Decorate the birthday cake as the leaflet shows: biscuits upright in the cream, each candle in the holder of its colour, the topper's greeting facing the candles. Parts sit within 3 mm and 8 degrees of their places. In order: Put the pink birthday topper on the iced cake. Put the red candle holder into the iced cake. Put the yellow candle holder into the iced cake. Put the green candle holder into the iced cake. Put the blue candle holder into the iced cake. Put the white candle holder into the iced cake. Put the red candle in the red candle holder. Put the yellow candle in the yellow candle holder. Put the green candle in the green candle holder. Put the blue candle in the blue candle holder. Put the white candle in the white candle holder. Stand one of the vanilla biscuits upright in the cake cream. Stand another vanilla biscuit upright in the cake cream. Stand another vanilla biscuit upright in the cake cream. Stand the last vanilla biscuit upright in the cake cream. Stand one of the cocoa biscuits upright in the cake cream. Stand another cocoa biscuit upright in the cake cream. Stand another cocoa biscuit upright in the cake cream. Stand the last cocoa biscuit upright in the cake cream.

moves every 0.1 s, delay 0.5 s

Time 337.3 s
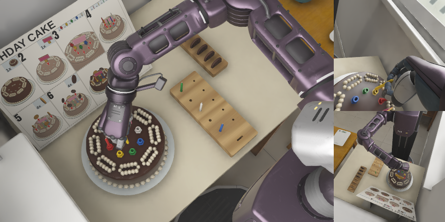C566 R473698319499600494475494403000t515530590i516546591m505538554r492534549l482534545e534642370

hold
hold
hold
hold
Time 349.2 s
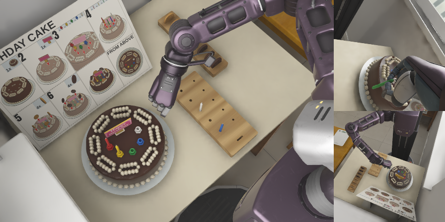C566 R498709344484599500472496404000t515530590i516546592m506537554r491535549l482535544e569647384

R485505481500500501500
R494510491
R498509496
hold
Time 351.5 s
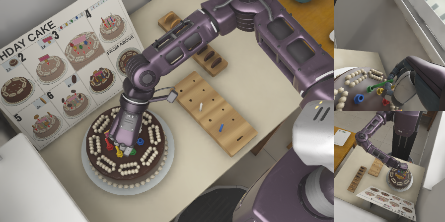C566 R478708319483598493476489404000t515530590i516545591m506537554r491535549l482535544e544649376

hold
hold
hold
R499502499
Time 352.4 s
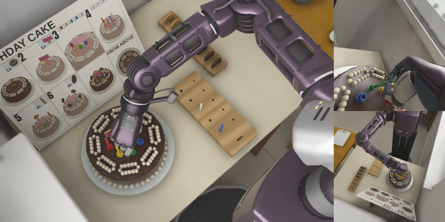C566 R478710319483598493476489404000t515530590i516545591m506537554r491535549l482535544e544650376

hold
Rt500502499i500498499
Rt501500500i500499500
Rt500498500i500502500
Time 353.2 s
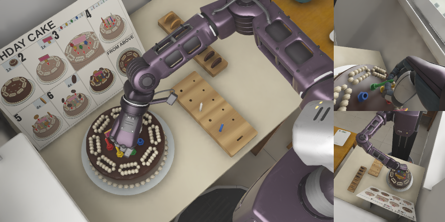C566 R478712320483598493476489404000t515530590i516546591m506537554r491535549l482535544e544652375

Rm500499506r500500502l501498503
Rt500501500m500500506r501498503l500499503
Ri500501500r501498503
Rm500500503r500499503l500500501
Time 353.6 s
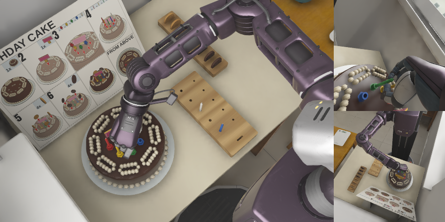C566 R478712320483598493476489404005t515526590i516550591m506537554r491535549l482535544e544652375

Rr500501503l501499503
hold
R500498499t500499500i500501500r500500501
R500493499r500500501e499492500
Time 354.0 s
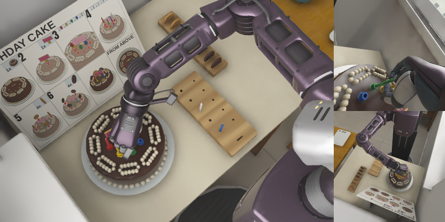C566 R478712320483598493476489404006t515526590i515552591m506536560r492534552l482534547e544652375

R501487499
R504482500
R510481502500501499500
R523485507500501498500
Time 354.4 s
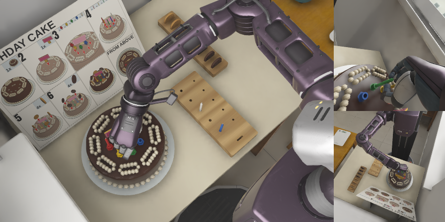C566 R478712320483598493476489404005t515526590i515553591m506536562r492534555l482533550e544652375

R535492512500501496500
R546501516500501493500
R551507518499502491500
R553513519499502490500e543500512
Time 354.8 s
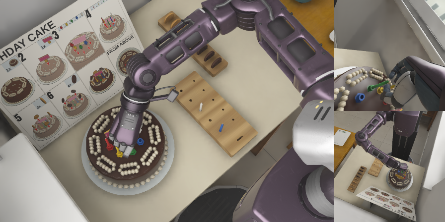C566 R479706320483598493476489404007t515525590i515554591m506536562r492534555l482533550e545647377

R553516519499502490500e542501509
R552517519499502490500e542500507
R552518518498502489500
R552519518498502490500
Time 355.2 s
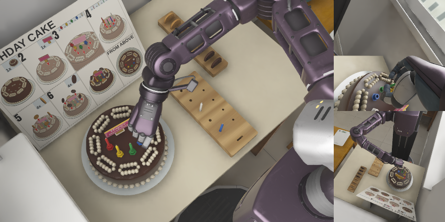C566 R492705325488599494474491404007t515525590i515554591m506536562r492534555l482533550e554645380

R551521518499501490500
R548522517499501492500
R541520515500501494500e532506496
R530519510e525503497
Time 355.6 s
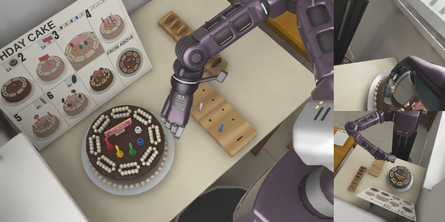C566 R512710333500600492470493405007t515525590i515554591m506536562r492534555l482533550e571646384

R518517506
R508514502500500499500
R502509501
hold
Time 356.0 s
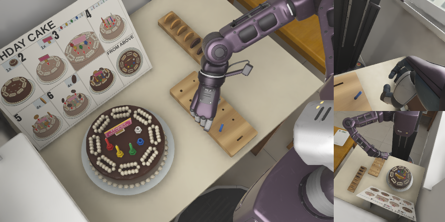C566 R531718340511599490467494406007t515525590i515554591m506536562r492534555l482533550e586649385

hold
hold
hold
hold
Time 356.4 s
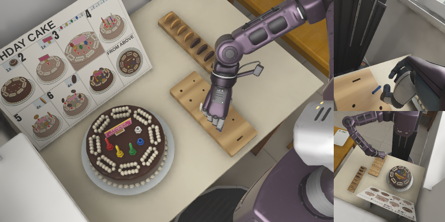C566 R538724342513599490466495406007t515525590i515554591m506536562r492534555l482533550e593651384

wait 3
R500503498
R501507496
R501512495
R501515496
R501518497
R500518499
R500515499
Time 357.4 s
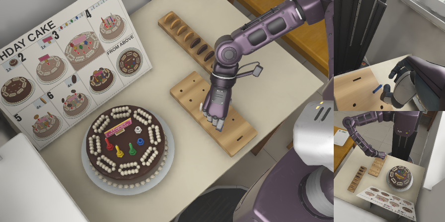C566 R538725342513599490466495406007t515525590i515554591m506536562r492534555l482533550e593651384

R500511499
R500506499
R499503499
hold
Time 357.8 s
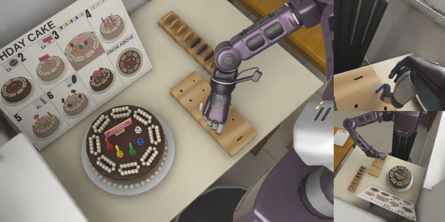C566 R538730341513599490467495406007t515525590i515554591m506536562r492534555l482533550e591654384

hold
hold
Rt500505500i500496500
hold
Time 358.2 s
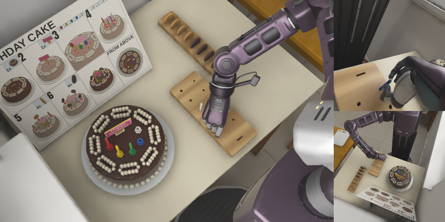C566 R538735341513599490466495406007t515525590i515554591m506536562r492534555l482533550e590657384

Ri501496500
Rt500502500i501495500
hold
Rt500502500i500495500
Rt500500499i500499499
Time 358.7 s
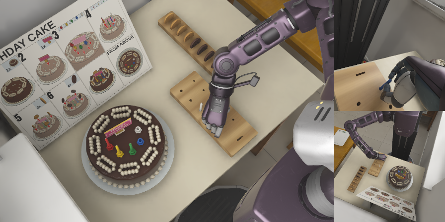C566 R538735341513599490466495406004t515528590i515552591m506536562r492534555l482533550e590657384

Rt500501498i500499498m500500498r500500498l500500498
Rt500504498i500497498m500500497
Rr500500497l500500498
Rm500500497l500500498
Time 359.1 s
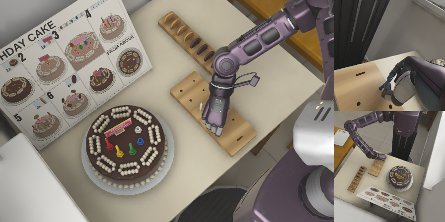C566 R538735341513599490466495406000t515530591i516547592m506536562r492534555l482533550e590657384

Rr500500498
Rm500500498r499500498l500501498
R500499499m500500498
R500493499i501497499r500501498
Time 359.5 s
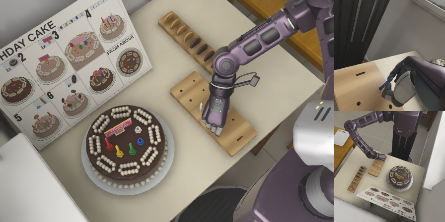C566 R538735341513599490466495406000t515531590i516546591m506536560r492534554l482533548e590657384

R499486499m500501498l500501499
R496479498r500501499
R490475496500502500500i500496498e499485502
R477470493500507500500
R464467490500513500500t501504498r500501499l500500499
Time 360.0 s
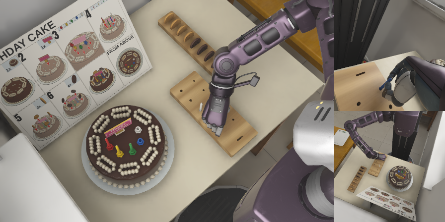C566 R538735341513599490466495406000t514531590i516546591m506536556r492534550l482534546e590657384

R457466488500517500500
R455467488500520500500m500500499
R456470488500522500500
R457472488499522500500e474477500
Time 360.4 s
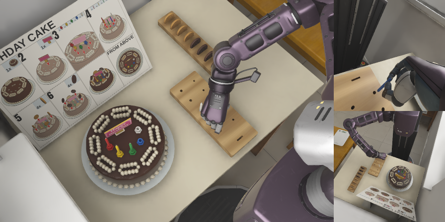C566 R536727340513599490465495406000t514531590i516546591m506537555r492535550l482535545e591654384

R458473488500522501500
R457473488500522501500
R454474486500522501500
R451474486499522500500
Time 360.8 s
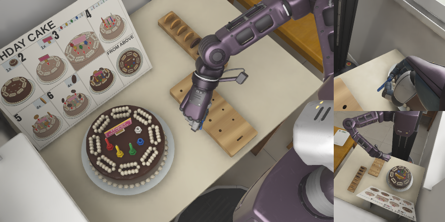C566 R518714336510599487442496418000t515531590i516546591m506537554r492536549l482535544e581646385

R451478486500519500500e455464483
R454484487500514500500e457471481
R465495489500508501500e466485485
R478504493500504501500
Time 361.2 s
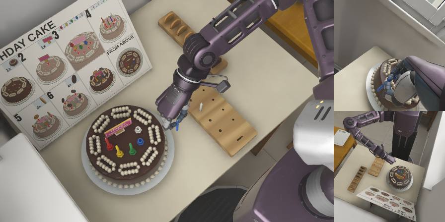C566 R504705332507599485424495435000t515531590i516546591m506537554r492536549l482535544e573638384

R490509497
R497509499
hold
R500502499
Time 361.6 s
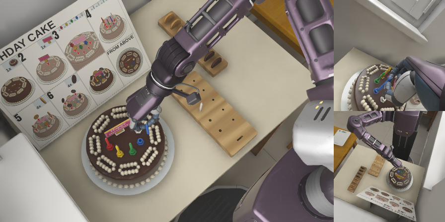C566 R487698327504599484412495453000t515531590i516546591m506537554r492536549l482535544e556626378

hold
hold
R500503500
R500507500
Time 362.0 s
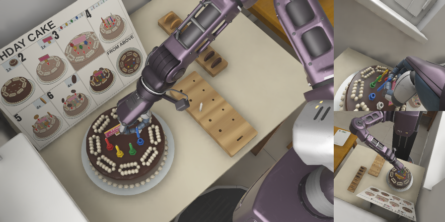C566 R483701326502599484411495455000t515531590i516546591m506537554r492536549l482535544e550626376

R500509500
R500510500
R501509500499500500500
R501509500e503512504
R500509499e502515504
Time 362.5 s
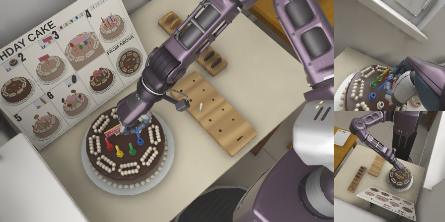C566 R483702326502599484411495455000t515531590i516546591m506537554r492536549l482535544e550627376

R500509499e501514503
Re501508502
R500502499
hold
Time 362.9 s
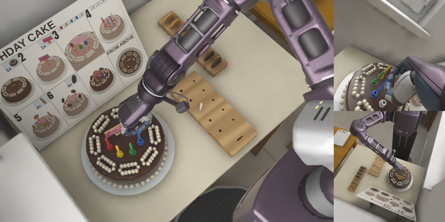C566 R483705327502598483411494455000t515531590i516546591m506537554r492536549l482535544e549629376

hold
hold
R500504498
R500507498
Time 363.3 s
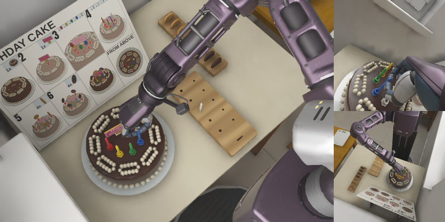C566 R483708327502598483411494455000t515531590i516546591m506537554r492536549l482535544e550633378

R500507498
hold
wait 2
R499502499
R499504499
